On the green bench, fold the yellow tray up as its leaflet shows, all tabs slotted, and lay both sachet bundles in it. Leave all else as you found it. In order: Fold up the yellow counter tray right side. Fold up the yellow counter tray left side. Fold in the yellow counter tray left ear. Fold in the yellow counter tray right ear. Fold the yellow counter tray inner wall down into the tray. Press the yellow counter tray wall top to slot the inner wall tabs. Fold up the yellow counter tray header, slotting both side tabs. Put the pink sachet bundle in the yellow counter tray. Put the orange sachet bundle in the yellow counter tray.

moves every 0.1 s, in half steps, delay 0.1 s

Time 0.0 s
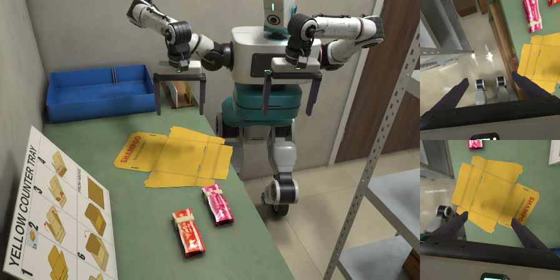C535 R481652501500600500400500492128e443589566 L565640485500600500400500492128e627586525

hold
L496498507503502500500
L479488535508506500500e483492506
L455472576518514501500e465482513
L439458609528522503500e449478520
L439456617531526503500e443480523
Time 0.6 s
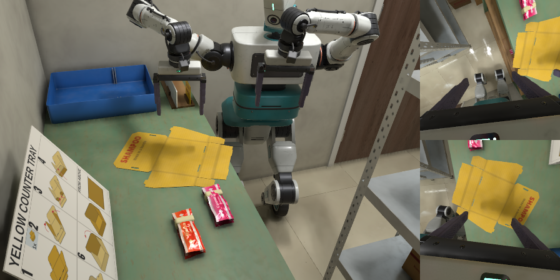C535 R481652501500600500400500492128e443589566 L556634501500599513400499503128e620583528

L455464599525522500500e455486520
L476476561517512500500e472492511
L492490523
hold
hold
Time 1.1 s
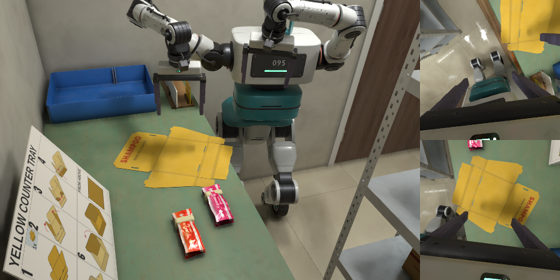C535 R481652501500600500400500492128e443589566 L550628515502597526401498513128e614581531

hold
hold
R499500499499502499500
R494498497497502497500
R490498493494504494500e492508511
R487498490494506492500e490512516
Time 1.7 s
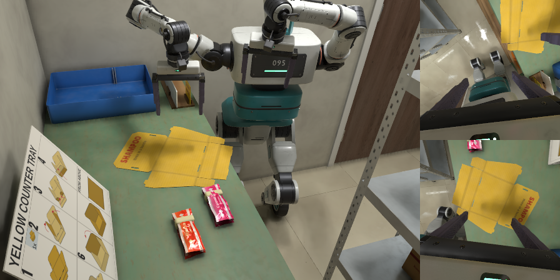C535 R480651500502600498400502494128e442591567 L550628515501597526401498513128e614581531

R484498490493506490500e486518517
R482498487492506489500e483524520
R482498484490508487500e482528521
R482500482489508486500e482532521
R482500479486508483500e480538523
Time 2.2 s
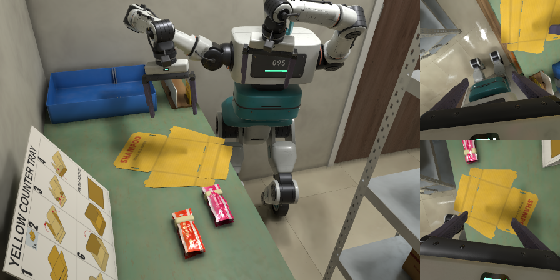C535 R475651497514598488401514500128e437598573 L550629515501597526401498513128e614581531

R483502477484506482500e479544521
R484504473486506480500e479550516
R489504469484506479500e482552510
R494506466484504479500
R501506462484502479500
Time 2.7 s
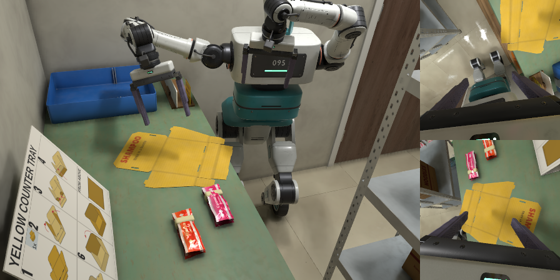C535 R472652489532591473406534502128e431612576 L550629515501597526401498513128e614581531

R510508456484500479500e487562487
R517506452482496479500e490566479
R527504448483494480500e494560472
R538500445483494480500e497550460
R548496441483490483500e503548455
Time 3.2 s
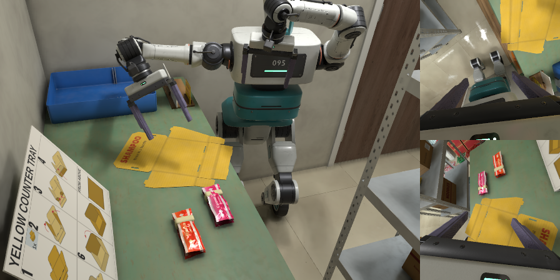C535 R478653475551577462415552491128e429629570 L550629515501597526401498513128e614581531

R558490439483488486500e508540446 Le503496497
R566486439480486489500e511528443 L500502500
R574478441480486492500e514518441
R579472443480484494500e520508435
R583466448480484497500e524498434
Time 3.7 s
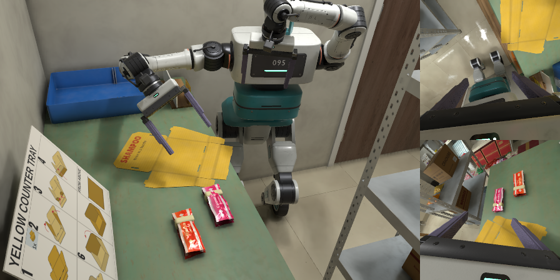C535 R497648459564564458423556470128e434636552 L550629515502597526401498513128e614581531

R585464452482484501500e525488438
R585460458479484504500e528478438
R583456462479484507500e530472442
R581456467479484510500e532464448 Le500496500
R578454470477486511500e533454456
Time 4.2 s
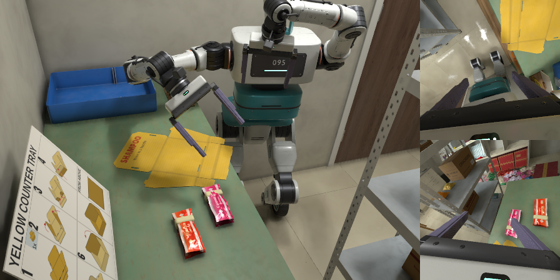C535 R520637447567560457427545448128e442630535 L550629515502597526401498513128e614580531

R572456476479488513500e533454462
R564456479480490514500e533452467
R557458483480490514500e530450476
R549460484480492514500e530454479
R542462486482494516500e527452487
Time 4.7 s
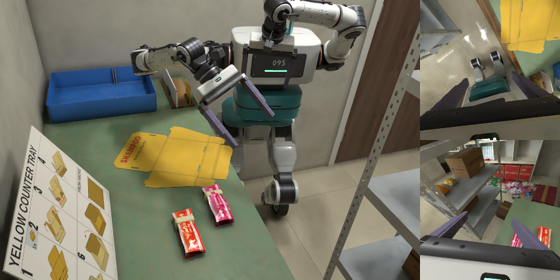C535 R537626441564561452428523434128e451616526 L550629515502597526401498513128e614581531

R538466490483494514500e525454492
R531468491484496513500e523460494
R523474492486498511500e518468496
R518476493489498508500e516470499
R516482496492498508500e514474500
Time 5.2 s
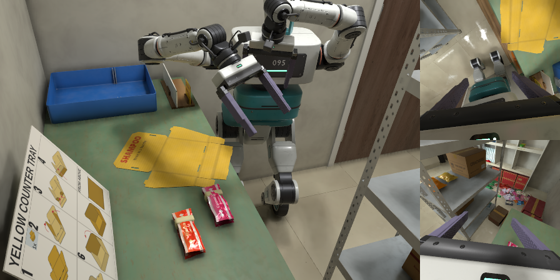C535 R545617439558561446429505429128e457605525 L550629515501597526401498513128e614581531

R511486497493498507500e511482500
R506490497e507492499
R501494499499500501500e501496501
Re500496503
hold
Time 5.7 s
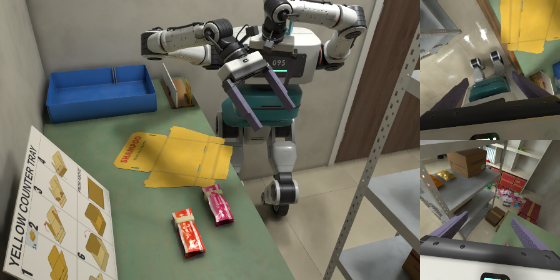C535 R546615438556561445430500429128e459602525 L550629515501597526401498513128e614581531

hold
hold
B500500504
B500500517
B500500535
R504502499 B500500549
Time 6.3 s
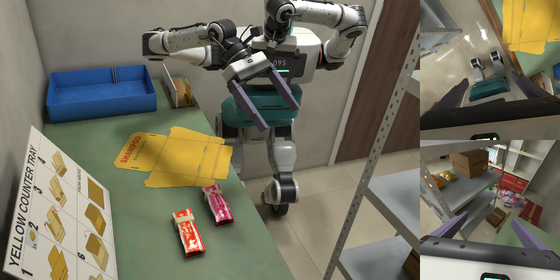C535 R555615437559561448434500425128e463602519 L554629514500597526400498508128e617581533

R506502500 L503500500 B500500555
R503500500 B500500551
B500500539
R497498500499500499500 B500500521
B505500505
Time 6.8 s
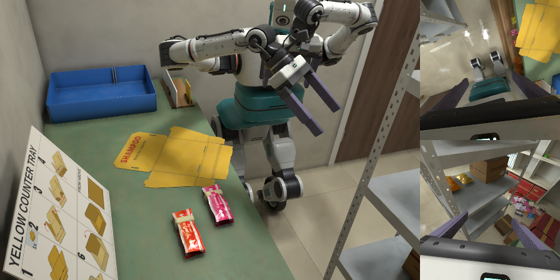C535 R581615438567561458447500415128e477602503 L568629513496597526400498491128e627581543

R494500500 L497500500 B516500499
B531500499
B545500500
B553500500
B555500500
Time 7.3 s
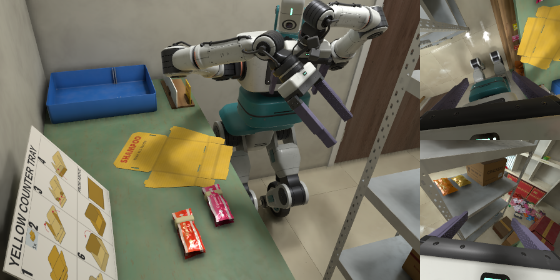C535 R586615420567561457446500416128e482602486 L572629496496597526400498491128e632581525

B552500500
B544500500
B531500500
B516500500
B503500498
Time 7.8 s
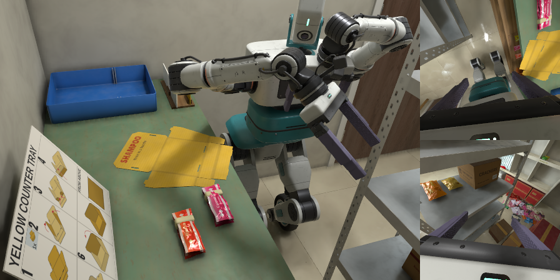C535 R592616399567561458447500415128e488603466 L579629475496596526400498491128e638581504

B498500492
B498500484
B500500475
R497502497 L499500499500502500500 B501500467
R497500500 B501500460
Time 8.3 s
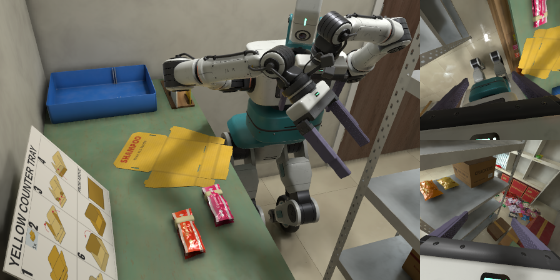C535 R580615400564561453440500420128e481603473 L572629476498597526400498500128e633581501

B500500454
B500500447
B500500441
R497500500 B501500436
B500500431
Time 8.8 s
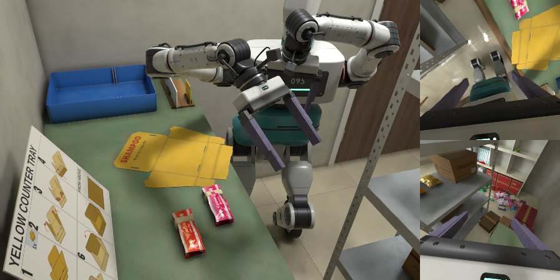C535 R546615403552561440425500434128e465603495 L555629479504597526402498521128e620581490

B500500427
R499500501500502500500 B500500424
R500500500 B500500422
B500500420
L499500501 B500500419
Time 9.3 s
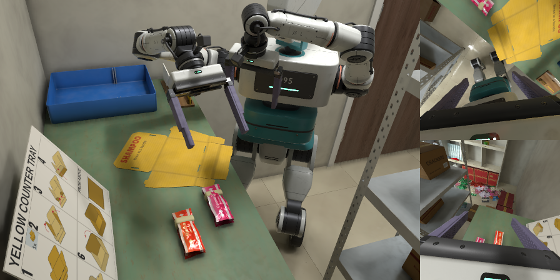C535 R501615418532561427409500460128e451603531 L533629489511597524413498549128e598581481

B500500419
B500500420
B500500421
B500500424
B500500427
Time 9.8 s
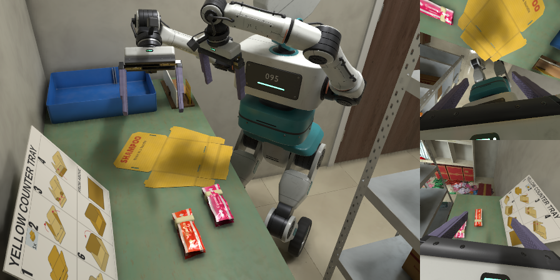C535 R463615448509561421401500489128e449603570 L513629506518597519431498573128e573581478

B500500431
B500500436
B500500441
B500500447
B500500454
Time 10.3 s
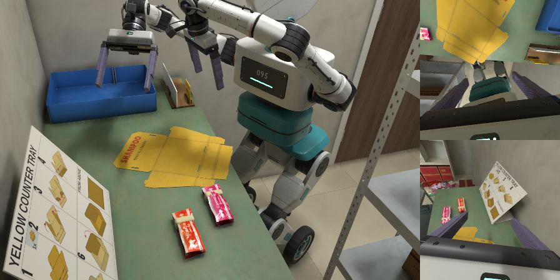C535 R440615478490561421401500513128e456603601 L503629522522597514451498587128e554581481

R501500499 L501500499 B500500461
B500500468
B500500476
R500500497 B500500484
R501500496 L500500497 B500500492
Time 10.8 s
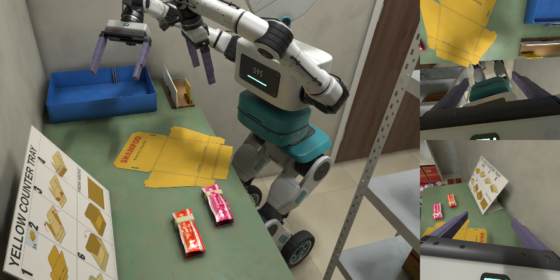C535 R432615494481561423403500524128e461603614 L499629531523597512461498592128e546581484

hold
R500500500500498500500
R500500500
hold
hold
